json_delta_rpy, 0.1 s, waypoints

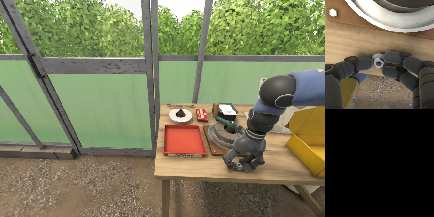R 526 -276 817, -1 -1 -100, 19 -98 0, 18, tips 0 -25 160, 15 16 161, -15 15 161. Base. Head 7 32. Camera 143 4 1331, 84 10 -54, 12 -99 -1

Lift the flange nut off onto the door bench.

{"arm": {"position": {"x": -0.2, "y": -0.1, "z": -14.4}, "rotation": {"roll": -0.1, "pitch": 0.0, "yaw": 0.9}, "grip": 0.02, "thumb": {"thumb_x": 0.0, "thumb_y": 4.2, "thumb_z": -1.9}, "index": {"index_x": 0.0, "index_y": -3.5, "index_z": -1.4}, "middle": {"middle_x": 0.0, "middle_y": -3.5, "middle_z": -1.3}}, "base": {"forward": -0.4, "left": 0.8, "turn_left": 0.0}}
